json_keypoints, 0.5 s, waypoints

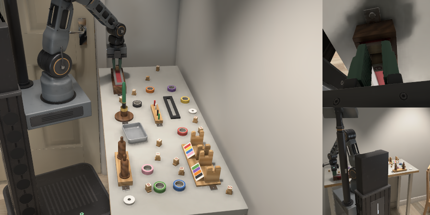R 385 92 917, 0 0 -100, 95 -31 0, 18. Base. Camera -271 -1518 1729, 43 74 -52, 88 -47 5
{"arm": {"points": [384.8, 91.9, 1036.8, 367.0, 98.2, 916.8, 403.2, 86.5, 916.8]}, "base": [0.0, 0.0, 0.000]}

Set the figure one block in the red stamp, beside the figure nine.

{"arm": {"points": [384.7, 91.9, 1046.7, 363.4, 99.5, 926.6, 406.9, 85.5, 926.7]}}
